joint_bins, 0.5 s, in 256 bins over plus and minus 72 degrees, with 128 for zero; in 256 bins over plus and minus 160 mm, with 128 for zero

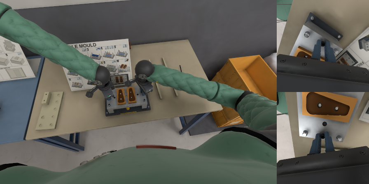R joints 30 38 -60 125 -134 102 137, 519 -98 958, 0 0 -100, 92 38 0, 12. L joints 101 24 -142 125 66 -47 -143, 519 103 959, 1 1 -100, 94 35 1, 12. Torso joints 913. Base. Head -9 60. Camera 131 -9 1655, 49 -8 -87, -15 -99 0

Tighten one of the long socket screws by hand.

128 128 128 128 128 128 128 56 128 128 128 128 128 128 128 55 128 128 128 128 128 128
